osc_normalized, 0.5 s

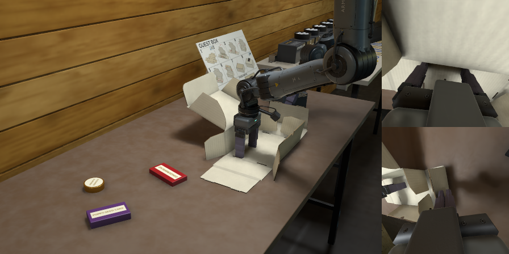R 261 -174 83, 22 36 -91, -2 -93 -37, 6. L 296 120 15, 0 0 -100, -3 -100 0, 83. Base. Camera -185 1243 611, 49 -78 -39, -85 -53 1

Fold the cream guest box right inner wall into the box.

[0.006, 0.310, 0.059, 0.000, 0.000, 0.000, -0.49, 0.000, 0.000, 0.000, 0.000, 0.000, 0.000, -0.78, 0.000, 0.000, 0.000]
